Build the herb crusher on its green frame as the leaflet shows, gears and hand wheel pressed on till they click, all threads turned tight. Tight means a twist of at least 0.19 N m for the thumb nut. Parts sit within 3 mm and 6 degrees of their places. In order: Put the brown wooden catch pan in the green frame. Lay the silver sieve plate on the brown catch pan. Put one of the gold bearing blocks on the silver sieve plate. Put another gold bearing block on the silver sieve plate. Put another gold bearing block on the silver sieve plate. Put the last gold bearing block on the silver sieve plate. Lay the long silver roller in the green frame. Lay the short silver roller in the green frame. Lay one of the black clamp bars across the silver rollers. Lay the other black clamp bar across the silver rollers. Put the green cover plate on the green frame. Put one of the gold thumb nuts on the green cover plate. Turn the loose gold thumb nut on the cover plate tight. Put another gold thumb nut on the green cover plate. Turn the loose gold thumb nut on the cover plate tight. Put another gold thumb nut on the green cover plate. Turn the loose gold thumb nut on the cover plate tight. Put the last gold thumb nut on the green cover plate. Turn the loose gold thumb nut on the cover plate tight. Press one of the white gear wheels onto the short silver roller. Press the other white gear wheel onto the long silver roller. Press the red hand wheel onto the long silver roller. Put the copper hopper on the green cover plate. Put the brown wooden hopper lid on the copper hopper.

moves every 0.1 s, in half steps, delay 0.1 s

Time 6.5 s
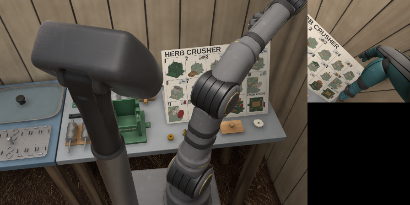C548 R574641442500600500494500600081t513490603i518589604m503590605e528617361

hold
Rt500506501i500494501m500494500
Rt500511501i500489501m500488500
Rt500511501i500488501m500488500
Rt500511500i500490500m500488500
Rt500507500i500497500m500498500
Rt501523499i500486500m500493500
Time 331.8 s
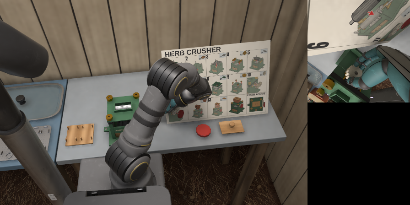C548 R486713438400500507501600500025t512518604i519555605m503557605e502629387

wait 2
R498500501500498500500
R496500499500496500500
R489498499
R485498498
R483498499
R483500499
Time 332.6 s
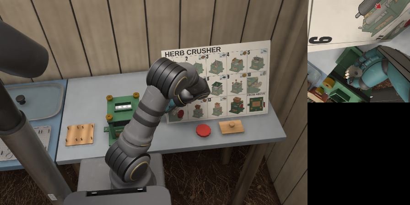C548 R484713437400500505500600501025t512518604i519555605m503557605e502629387

R488500502t503526491i498484494m501489496
hold
hold
hold
R491500499
R483500499
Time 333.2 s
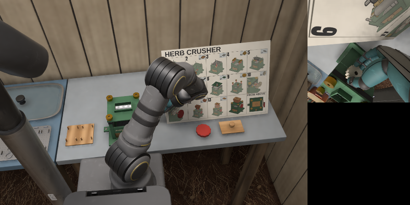C548 R483713437400500505501600501025t513518604i518555605m503557605e501628387

R479500498
R479498498
R485498498
R487500500
hold
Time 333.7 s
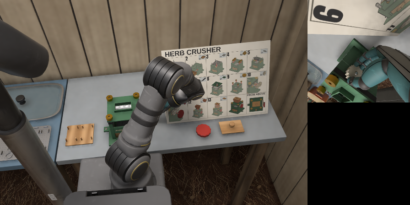C548 R480713437400501506501600501025t513518604i518555605m503557605e500627386

R492500500
R498498501
R504498501
R509500501
R513500500
R513500500
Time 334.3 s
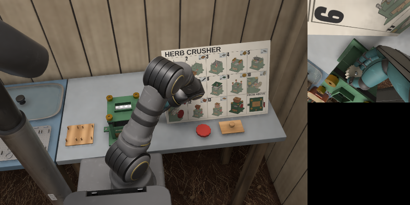C548 R481713437400501505501600501025t513518604i518555605m503557605e500628387

hold
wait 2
Rt501514497i499492498m501494498
Rt500501500i500499500m500499500
R515500502t500499500i500501500m500501500
R526496504t500499500i500501500m500502500
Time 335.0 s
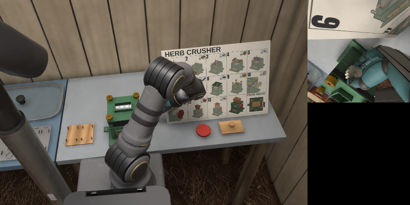C548 R481713437400501505501600501029t513516605i519557606m502558605e501628387

R541478504500502494500t500499500i500502500m500502500
R540454509502504485500t500497500i500503500m500503500
R507420531502506453500t500493500i500510500m500508500
R468398558501506420500t500489500i499514500m501513500
R434396583499504394500t500487500i499517500m501516500
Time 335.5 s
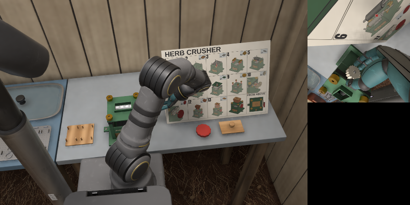C548 R486704441403521508521598500042t513511605i518565606m503566605e492622381

R424412599499502381500m501511500
R433436610498496377500t500495500
R451458620498490377500m500502500
R479486630498482379500
R508514636500474383500
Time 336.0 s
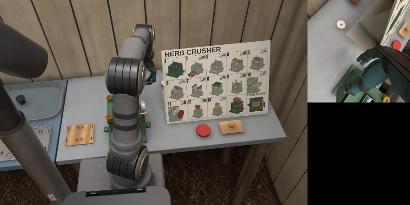C548 R476693462451587502587549502063t513501605i518577606m503577605e477619382

R542546631501468401500
R572572620504466424500e486574611
R598592600504468453500
R610604579503472476500
R601608557502478493500
